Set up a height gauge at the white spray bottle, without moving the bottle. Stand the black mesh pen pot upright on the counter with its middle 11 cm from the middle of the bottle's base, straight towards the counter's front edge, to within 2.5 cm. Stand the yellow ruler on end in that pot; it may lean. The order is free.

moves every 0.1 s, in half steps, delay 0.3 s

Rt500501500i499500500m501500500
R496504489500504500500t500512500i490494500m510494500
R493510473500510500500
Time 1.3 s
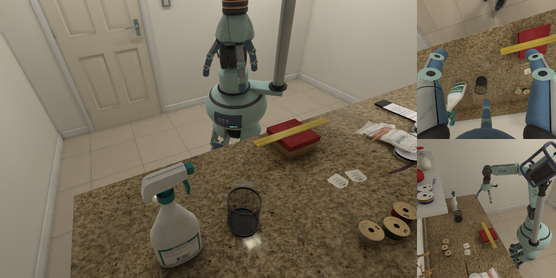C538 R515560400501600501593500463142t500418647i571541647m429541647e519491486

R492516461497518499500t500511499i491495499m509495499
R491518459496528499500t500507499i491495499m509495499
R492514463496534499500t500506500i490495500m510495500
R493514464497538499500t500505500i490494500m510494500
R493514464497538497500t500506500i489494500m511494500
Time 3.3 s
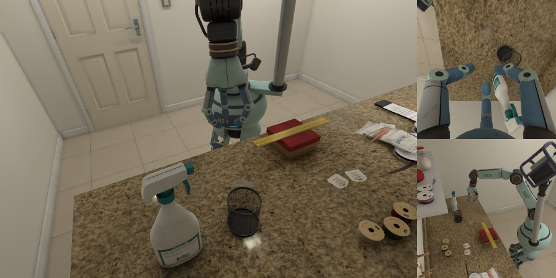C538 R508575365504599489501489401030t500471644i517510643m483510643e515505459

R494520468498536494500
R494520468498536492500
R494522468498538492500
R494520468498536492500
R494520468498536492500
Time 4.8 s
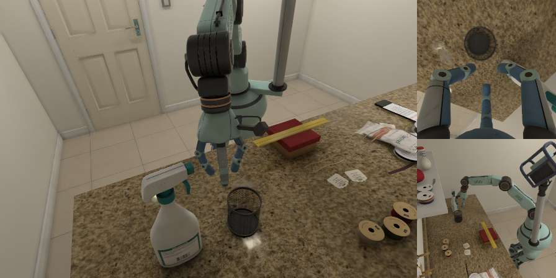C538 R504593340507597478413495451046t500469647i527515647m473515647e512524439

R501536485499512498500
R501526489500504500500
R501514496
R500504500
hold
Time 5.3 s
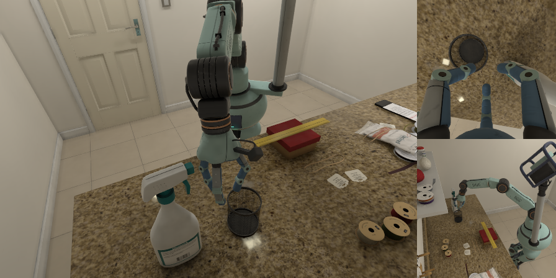C538 R504602335507597476405500469046t500469647i527515647m473515647e511529435

hold
hold
R505516494t500501500i499499500m501499500
R510530491499502498500t500506498i493496497m507496497
R509540489t500505500i496498500m504498500
R505542490500500500500t500505500i496498500m504498500
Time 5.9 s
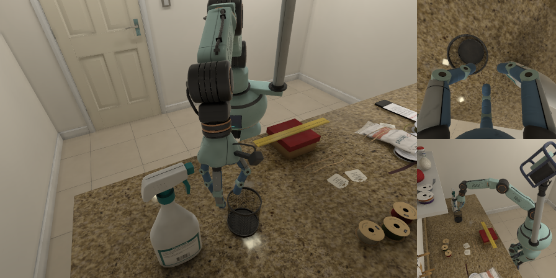C538 R504604334507597476405500470046t500469647i527515647m473515647e511530434

R504532492t500503501i498499501m502499501
R503522495t500504500i497498500m503498500
R501510497t500501500i499499500m501499500
R500504500t500509496i489493495m511493495
Rt500504500i497498500m503498500
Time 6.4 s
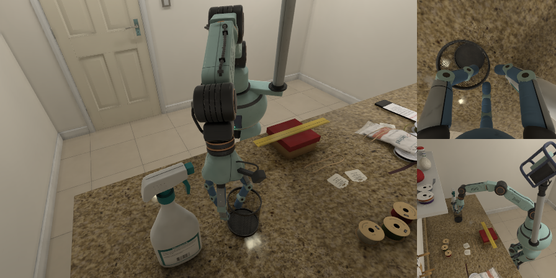C538 R506613332508597476405500470033t500476647i522512646m479512646e511535431

Ri497499501m503499501
Rt500500502i500501502m500501502
Rt500503501i498499501m502499501
Rt500504500i496498500m504498500
Rt500505500
Rt500505500i496498500m504498500
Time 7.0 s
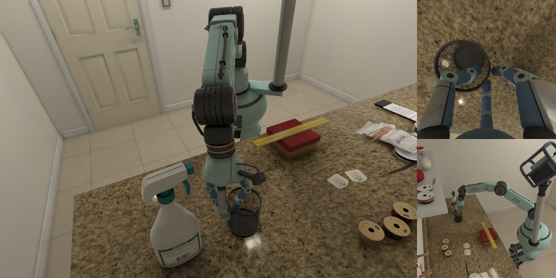C538 R506614332508597476405500470022t500481646i516509646m484509646e512536431

Rt500505500i496498500m504498500
Rt500505500i496498500m504498500
Rt500499500i496497500m504497500
Ri498498500m504497500
Ri501500500m504497500
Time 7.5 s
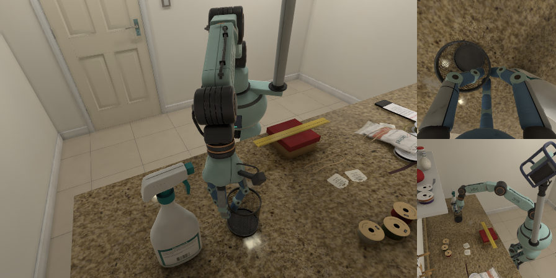C538 R506614332508597476405500470010t500488647i511507646m489507646e512536431

Rm505497500
Rt500505498i494496497m505497497
Rt500513493i483490490m514492489
Rt500520488i475486482m522487481
R500496500t500520488i476486481m523486480
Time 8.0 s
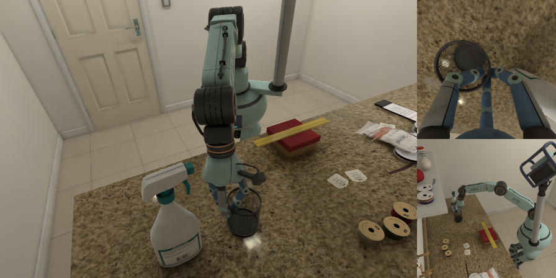C538 R506614332508597476405500470006t500487647i510506647m493504647e512536431

R500480500m523487481
R500464500
R500460500
R500466500
R500478500
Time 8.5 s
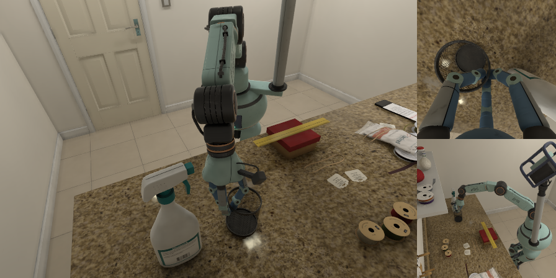C538 R506613332508597476405500470000t500490645i506503645m495503645e512535431

hold
R500498500
hold
hold
R486500515
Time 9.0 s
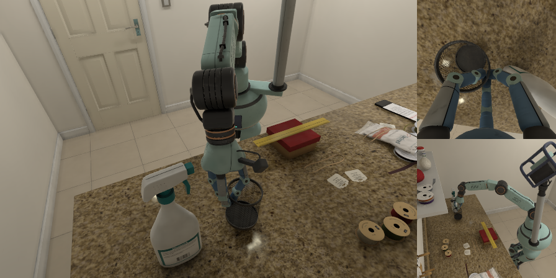C538 R506605332508597476405500470000t500490645i506503645m495503645e512534432

R468500531500502500500
R448498548501506497500
R433498561501510497500
R424498564501514496500
R419498563501516496500
R416500558503516497500
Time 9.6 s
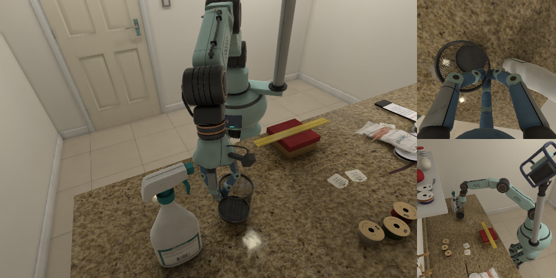C538 R499606338508597476404501472000t500490645i506503645m495503645e509528436

R411500549503516497500
R404500528501518497500
R405498505501516497500
R418502472501514497500
R432508446501512497500
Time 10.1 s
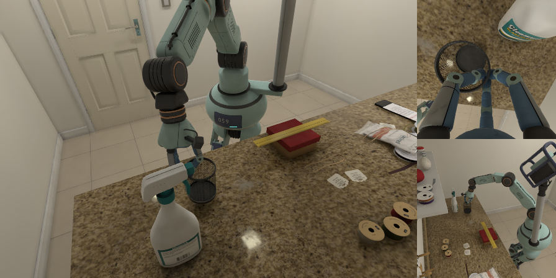C538 R477606353508597476401504486000t500490645i506503645m495503645e500519447

R456526449499508498500
R476540466
R491536484498502501500
R499526496
R500516500
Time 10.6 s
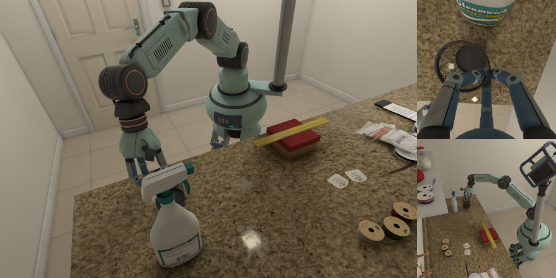C538 R457608346507597476400507498000t500490645i506503645m495503645e489534439

R500508500t500515492i482490487m518490487
Rt500505497i494496496m506496496
Rt500499500i501500500m499500500
Rt500497500i503502500m497502500
Rt500495500i504502500m496502500
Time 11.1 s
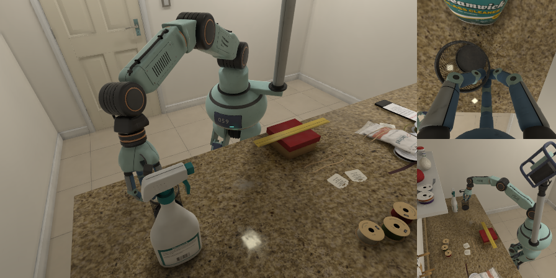C538 R455615344507597475400507499000t500490645i506503645m495503645e488539437

Rt500493500i506504500m492504500
Ri506503501m492504501
Rt500498501i505503501
hold
hold
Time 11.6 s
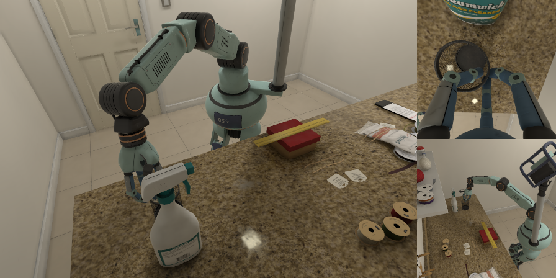C538 R455615344507597475400507499010t500484646i510506645m491505645e488539437

R499480504t500491500i510506500m490506500
R498456513
R502430527501500497500
R513420540501502491500
R532436555500504479500t500499500
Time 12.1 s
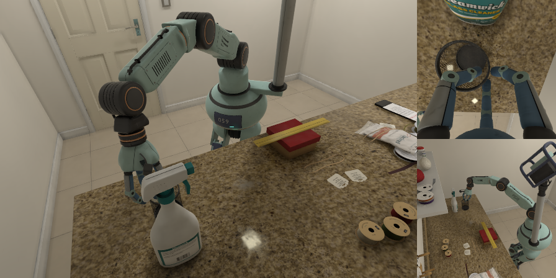C538 R455613344507597475400507499022t500480647i516509646m484509646e488538437

R550462566499504469500
R562484569501504462500
R566496569501504462500
R566502569501504462500
R566502569501504462500
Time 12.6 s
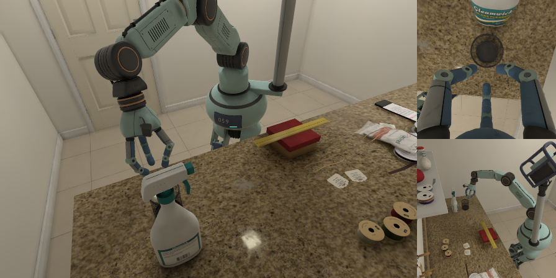C538 R462597356519595474402520501040t500472647i524514646m476514646e491522448

R568504569500504460500
R569504570500504460500
R568504569501504462500
R571506570500504460500
R568510569500504460500
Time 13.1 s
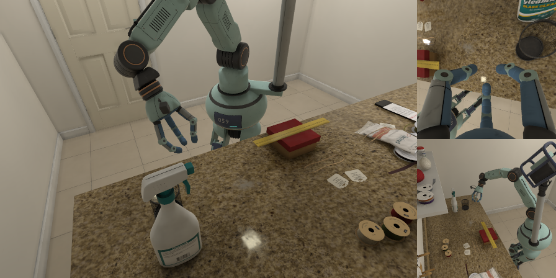C538 R481596375549582472415553505040t500472647i524514646m475514646e493510460

R567514567501504462500
R569524564501504462500
R570534562501504462500
R564548555501504462500
R556560545501504462500
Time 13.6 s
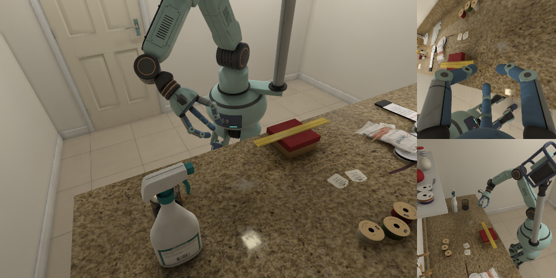C538 R500597394573560468439579508040t500472647i524514646m475514646e495505467

R545568530500502468500
R533566517500502475500
R520554510500502485500
R512542505500500494500
R506524500
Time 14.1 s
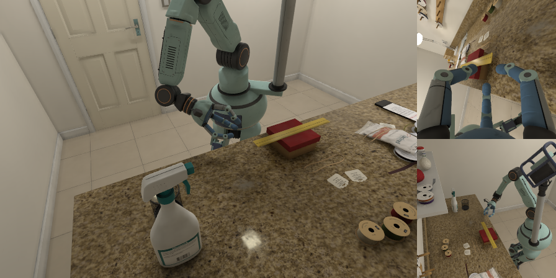C538 R517610407588532464469595509040t500472647i524514646m475514646e488513460

R502510499
hold
hold
hold
R516500491
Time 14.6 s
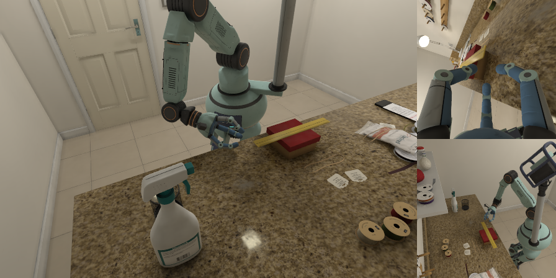C538 R520619408590526464476597510040t500472647i524514646m475514646e483522453

R534500481
R551502475
R560500472t500505500i497498500m504498500
R557500475
R546500481t500505500m504498500
R535500485t500503500i497498500m504498500
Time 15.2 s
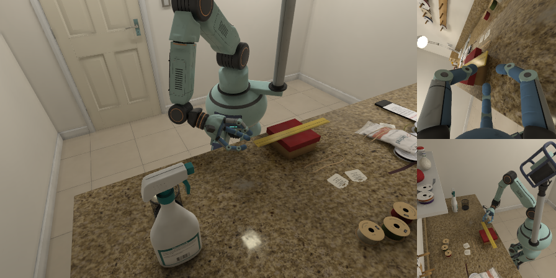C538 R528619403590526464476597510040t500472647i524514646m475514646e487521450

R524500490i499500500m501499500
Rt500507497i493496497m508495497
R502500499t500501500i498499500m501499500
Rt500505498i494497498m506496497
Rt500501502i500500502m501499502
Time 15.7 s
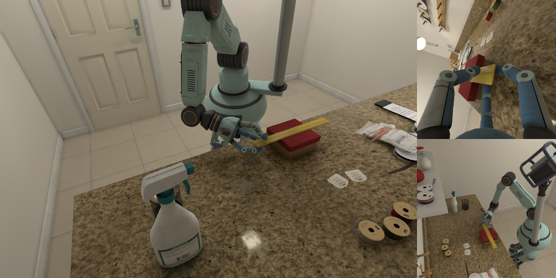C538 R538619399590526464476597510029t500479647i520512646m480512646e494521447

Rt500503501i499499501m502499501
Rt500502501i499499502
Rt500505500i497498500m504498500
Rt500505500i496498500m504498500
Rt500505500i496497500m504498500
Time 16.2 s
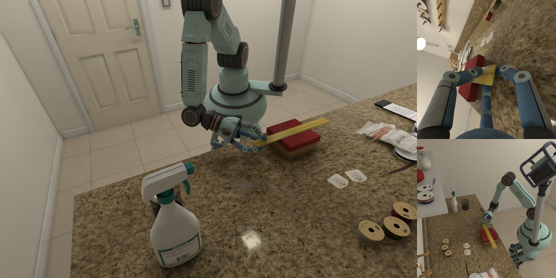C538 R538619399590526464476597510020t500484647i517510646m485509646e494521447

Rt500505500i496498500m504498500
Rt500503500i496498500m504498500
Rt500500499i495497500m504497500
Rm499500500
Rt500500499i495496499
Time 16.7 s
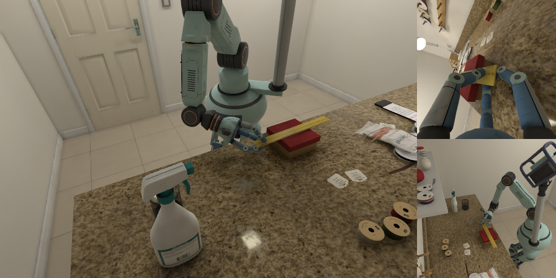C538 R538619399590526464476597510009t500489647i512507647m489507647e494521447

Ri495496500
Rt500502499i497498498m503498498
Rt500512494i486491490m516491491
Rt500521488i476485479m526485481
Rt500525483i471482473m529483475
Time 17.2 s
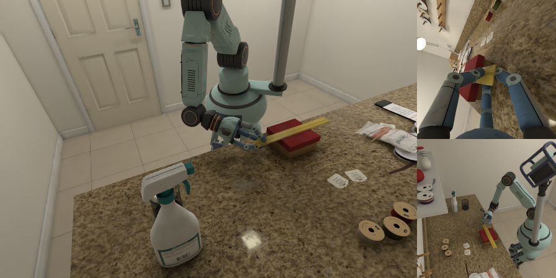C538 R538619399590526464476597510006t500488647i507505648m489506647e494521447

R500488500i472483474
R500468500t500524484
R500448500t500523485
R500432500
R500434500
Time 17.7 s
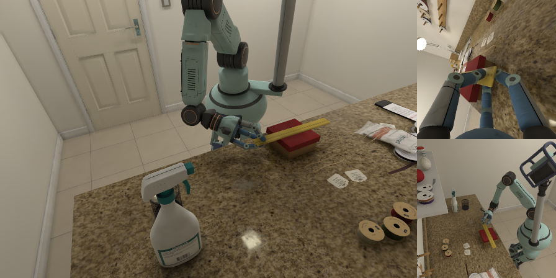C538 R538617399590526464476597510000t500491645i505504645m494504644e495520448

R500450500
R499468498m526484477
R499484498
hold
R500498500
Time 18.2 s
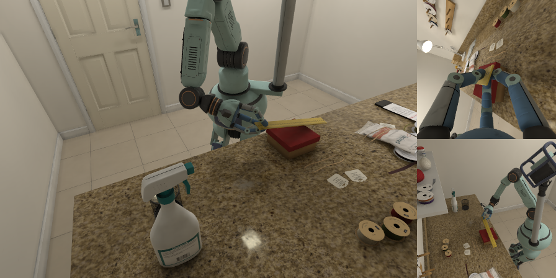C538 R538602399590526464476596510000t500490645i505503645m495504644e499509458

hold
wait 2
R481488493500502500500
R460474487499504504500
R442456483499510509500
R431438480500516515500
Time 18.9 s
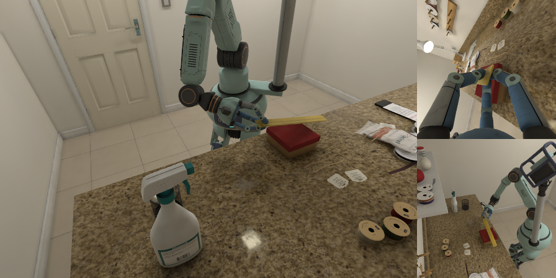C538 R538601399590526464476597510000t500490645i505503645m495504644e500508459

R426428479502518518500
R426424478500520521500
R423426476498522521500
R421428477498522521500
R421430475498524521500
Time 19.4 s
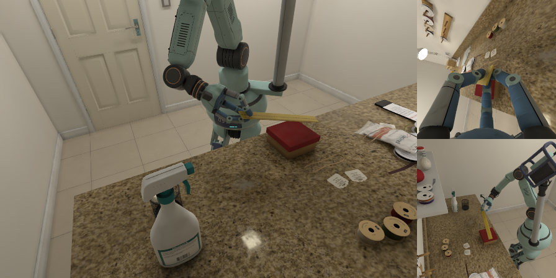C538 R522588394582535455467594513000t500490645i505503645m495504644e501501470

R421432475498524521500
R418434474499524523500
R418438474499524523500
R416442474499524523500
R414444475500524525500
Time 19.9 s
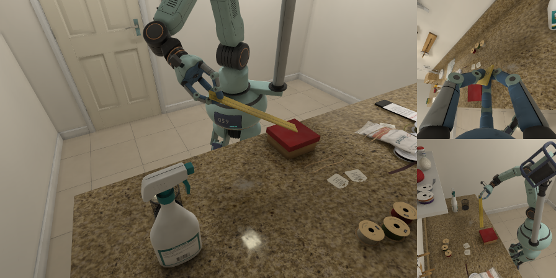C538 R500569387562549439452585520000t500490645i505503645m495504644e507494484

R412448474498526526500
R411452472498528526500
R411458470498528526500
R406462469498528528500
R409470470500526527500
